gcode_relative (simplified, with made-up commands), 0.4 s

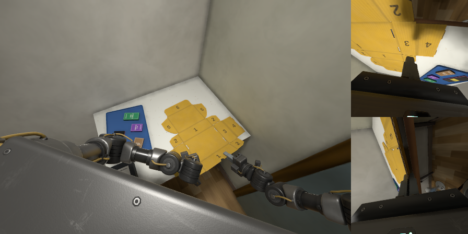R 475 -159 29, 56 66 -50, -32 -38 -87, 3. L 368 56 94, 48 22 -85, -53 84 -9, 0. Base. Head 18 56. Camera 118 21 826, 53 17 -83, 30 -95 0

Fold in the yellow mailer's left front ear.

T1 G91 G1 X6.2 Y13.0 Z10.2 A-11.3 B9.9 C-2.9 S0.5
T2 G91 G1 X-5.2 Y-10.3 Z-1.6 A0.0 B0.0 C-1.8 S1.3
